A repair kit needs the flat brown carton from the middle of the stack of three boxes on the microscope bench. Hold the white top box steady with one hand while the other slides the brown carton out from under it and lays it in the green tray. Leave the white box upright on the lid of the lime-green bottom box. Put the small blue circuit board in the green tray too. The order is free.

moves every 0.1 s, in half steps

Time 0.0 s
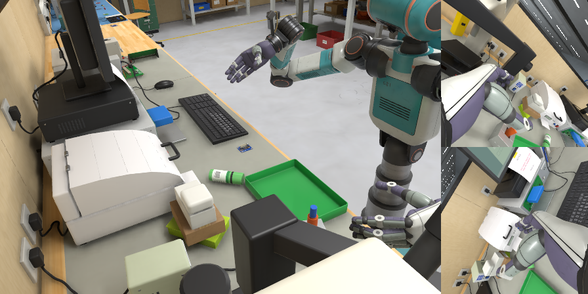C533 R510595502457524413424542549093t515490622i521603619m504605623r487605619l472601598e557634585 L562615364429517568567491573093t515510622i521397619m504395623r487394619l472399598e647668392

hold
Lt500502500i500498499m500499500
Lt500509498i500490495m500494497r500497499
Lt498518493i500480488m500485491r500494497l499494496
Lt500522487i500475482m500479485r500481488l499489492
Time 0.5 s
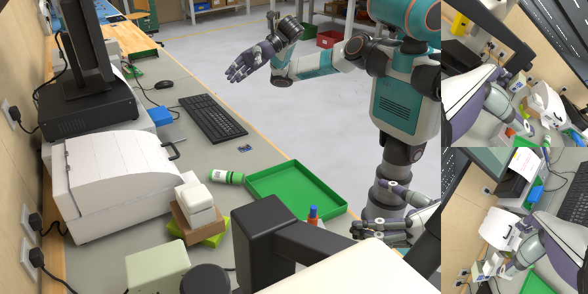C533 R510595502457524413424542549093t515490622i521603619m504605623r487605619l472601598e557634585 L562615364429517568567491573093t514522619i521383612m504385618r487390618l471396597e647668392

Lt502519485i500484485m500480484r500475482l498483485
Lt500511489i500492492m500489490r500483487l498484484
Lt500505494i500497496m500493494r500493493
Lt499501498m500497497r500497495
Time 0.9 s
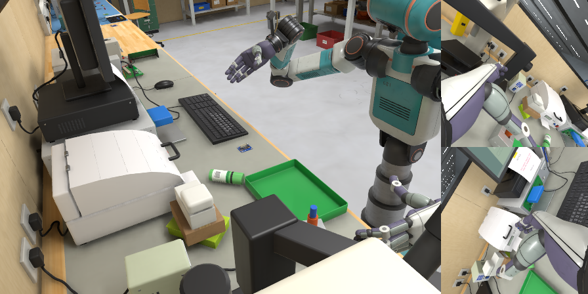C533 R510595502457524413424542549093t515490622i521603619m504605623r487605619l472601598e557634585 L562615364429517568567491573093t515537606i521370600m504369604r487370603l469378580e647668392

Ll499497496
Rm500499500 Lt500500499r500498497l499498497
Ri498500500m500485501r500493502l500498501
Ri496500500m500461494r500464501l501481507
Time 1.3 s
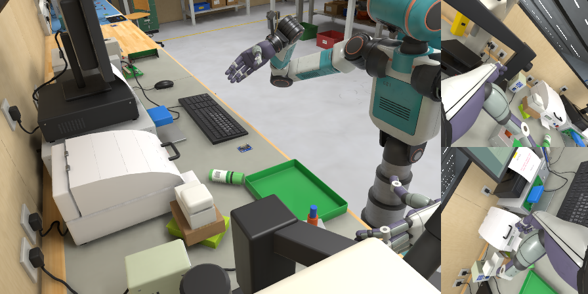C533 R510595502457524413424542549093t515490622i520603619m504597624r487602621l472600599e557634585 L562615364429517568567491573093t515537605i521369599m504368603r487368599l468376577e647668392

Ri495500500m501442477r501442485l504457503
Rm502448466r503438464l509439482
Rm502469470r504460461l509450468
Ri499500500m501488483r503483471l507473470
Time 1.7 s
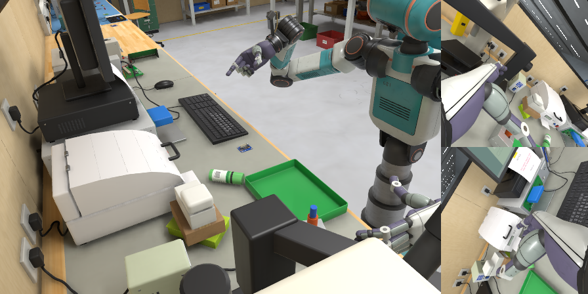C533 R510595502457524413424542549066t515490622i516603619m506538591r491534587l480536582e557634585 L562615364429517568567491573093t514537605i521369599m504368603r487368599l468376577e647668392

Rm501496493r501495487l503492483
hold
R500502500501498502500t500501500r500499497
R501504502503496505500l501500498
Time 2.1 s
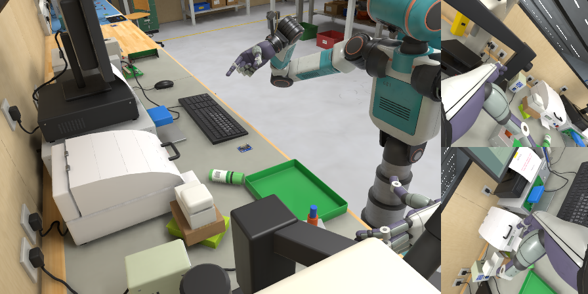C533 R510595502458524413423541549064t515491622i516603619m506536587r491531579l481532572e557634585 L562615364429517568567491573093t514537605i521369599m504368603r487368599l468376577e647668392

R499510503508490509500t500502501i500498501
R498518504511484515500t500510502i500491503m500499498r500499497l501500498
R498524505514478517500t500502500i500499500m500500499r500500499l501500500
R498526505516476521500t500501500i500497501
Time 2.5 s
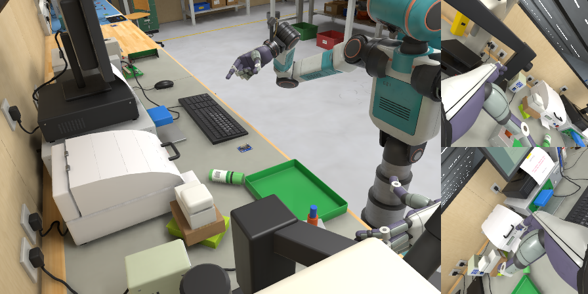C533 R510600503466528410413527541057t515496623i516599620m506536586r491531577l482532570e564638590 L562615364429517568568491573093t514537605i521369599m504368603r487368599l468376577e647668392

R498528504516476521500t500514501i500485503m500500498r500500498l501500499
R498528504516476521500t500498499i500498500m500501501r500500501l501500501
R498528504516476523500t500500499i499500500
R498528505516476523500t500497498r500500501
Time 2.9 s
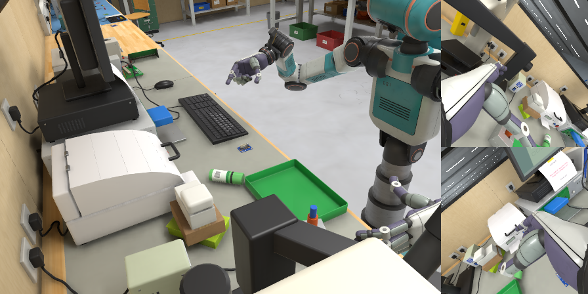C533 R510606504478534409404508526054t515497623i515595621m506537587r491531579l482532571e573644594 L562615364429517568568491573093t514537605i521369599m504368603r487368599l468376577e647668392

R497528506516476521500i500499500
R496526505516476521500t500503500
R498526504517474522500t500505500i500497501
R499528503517474522500t500515500i500487502m500499498r500500497l501500498
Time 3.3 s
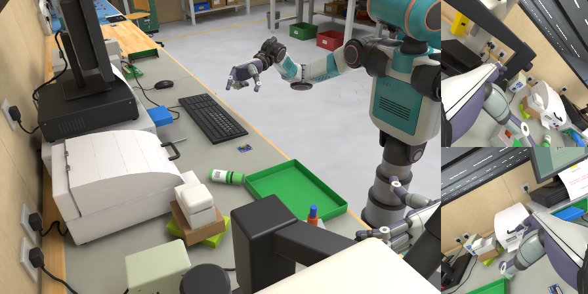C533 R510613505489543410401490507048t515502622i515593622m506537587r491531579l482532571e580646597 L562615364429517568568491573093t514537605i521369599m504368603r487368599l468376577e647668392

R498528504517476522500t500501500i500497500m500499500r500500499l500501500
R498526504517476522500t500500499i500499499
R498526504516476521500t500498496i500502495m500500501l500500501
R498526504516476521500t500509498i500493500m500500499r500500499l501500500
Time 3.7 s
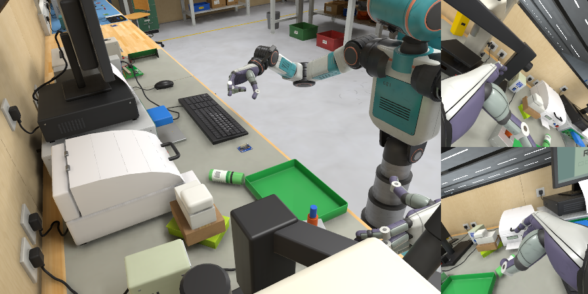C533 R509619506497553415404474487042t515506620i515588620m506536587r492531578l481532570e583644600 L562615364429517568567491573093t514537605i521369599m504368603r487368599l468376577e647668392

R498528504516476523500t501523499i501478498m500499497r500499496l501499497e508486514
R498526504516476523500t500500499i500499496m500501500r499500500l501500500e503486510
R499526503517474522500t500496493i500504492r500500501e498494504
R499526503517474522500i499510493m500501502
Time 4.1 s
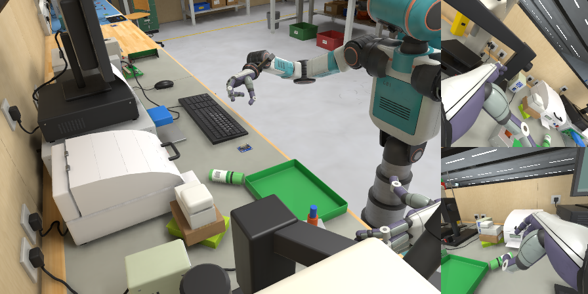C533 R509625507503563422414461466033t515512617i515583615m506537586r491531578l482532570e584641601 L562615364429517568567491573093t514537605i521369599m504368603r487368599l468376577e647668392

R499528503517476522500t500497494i500501493
R500528504517476522500t500503493i500497494
R499526503517476522500t501506493i501496493
R499526503517476522500t500507498i501495500m500499499r500500499
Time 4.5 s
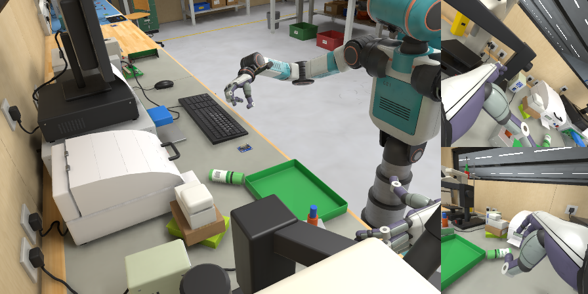C533 R509632507504573432430454446029t516514608i516580607m506537587r492531578l482532570e582642600 L562615364429517568567491573093t514537605i521369599m504368603r487368599l468376577e647668392

R499528503516476521500t500515497i502485497m500498496r500499496l501500498
R499528503516476521500t500502499i500498498m499500500r499500500l500500501
R499528503517474522500t501500497i500501496m500501501
R499526503517474522500t501498497i500503498r500501501
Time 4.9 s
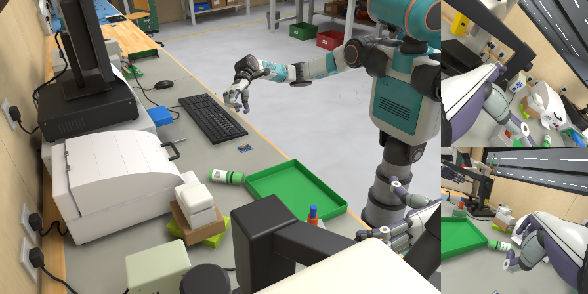C533 R509639508504582442449452428022t516519607i516576605m506536586r491531578l481532570e579643598 L562615364429517568567491573093t514537605i521369599m504368603r487368599l468376577e647668392

R499526503517476522500i500498500
R500528504517476522500t500502499i501496499r500500499
R502528503517476522500t501509498i502489497m500499497r500499496l501500497
R501528502516476521500t500501499i500499500m500500501r500499500l501501500
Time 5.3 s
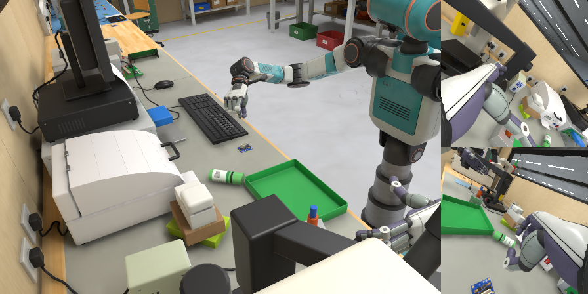C533 R508645509499589454472455415013t517524604i518569604m507536585r491531577l482532569e576643596 L562615364429517568567491573093t514537605i521369599m504368603r487368599l468376577e647668392

R501528502516476521500i499502501m500500501
R499528503517476522500t500497500
R500528504517476522500l500500501
R502526503517476522500i500501500
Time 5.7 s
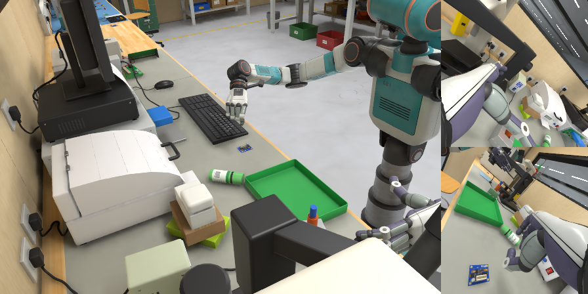C533 R508652510492593464495464407018t517522604i517573605m507536587r491531578l482532570e573642594 L562615364429517568567491573093t514537605i521369599m504368603r487368599l468376577e647668392

R502528503516476521500
R501528502516476521500
R501528502517476522500
R502528503517476522500
